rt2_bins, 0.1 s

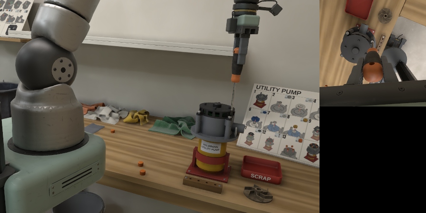R 487 -272 397, 0 -1 -100, -82 -58 0, 31. Base. Camera -325 -480 448, 84 48 -25, 51 -86 7

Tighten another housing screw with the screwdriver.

0 128 128 128 128 129 173 205 128 128 128
